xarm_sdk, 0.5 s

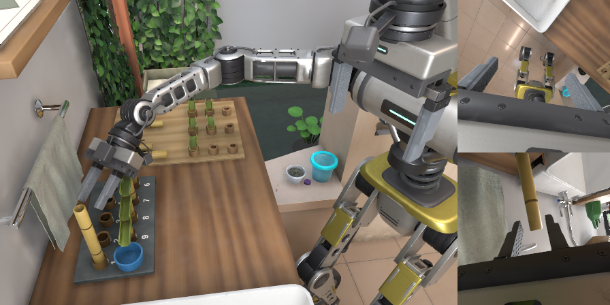R 709 -259 200, 74 43 -51, -50 86 -1, 37. L 388 109 480, 0 0 -100, 0 -100 0, 110. Base. Camera 737 333 748, -40 -66 -64, -85 53 -2
right.set_servo_cartesian([709.2, -258.6, 200.3, -179.2, 59.0, -149.1])
right.set_gripper_position(289)
left.set_servo_cartesian([388.3, 109.2, 480.4, 180.0, 0.0, 0.1])
left.set_gripper_position(850)
base.move(0.0, 0.0, 0.0)

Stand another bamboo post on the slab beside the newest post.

right.set_servo_cartesian([659.9, -290.3, 206.6, -179.5, 46.0, -132.4])
left.set_servo_cartesian([388.6, 109.4, 480.3, 180.0, -0.1, 0.1])
